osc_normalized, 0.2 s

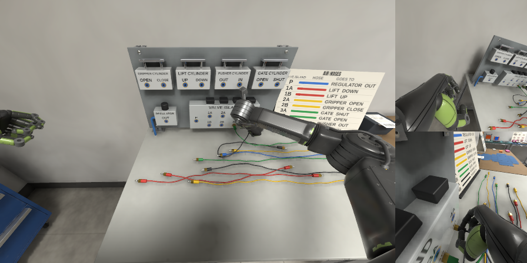R 623 -242 921, 53 11 -84, 0 -99 -13, 0, tips 16 38 105, 18 59 108, 6 45 63, -10 43 56, -22 42 51. L 406 432 1088, 14 -78 -62, -98 -17 -1, 15, tips 17 -25 107, 17 -68 108, 6 -44 74, -10 -40 66, -21 -39 60. Base. Camera 107 0 1343, 76 -1 -65, -2 -100 0

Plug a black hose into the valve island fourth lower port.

[-0.010, -0.002, -0.002, 0.000, 0.003, 0.000, 1.00, 0.000, 0.000, 0.000, 0.000, 0.000, 0.000, 0.000, 0.000, 0.000, 0.000, 0.000, 0.000, 0.000, 0.000, 0.000, 0.001, 0.002, -0.001, 0.000, 0.000, 0.000, 0.68, 0.000, 0.000, 0.000, 0.000, 0.000, 0.000, 0.000, 0.000, 0.000, 0.000, 0.000, 0.000, 0.000, 0.000, 0.000, 0.000, 0.000, 0.000]
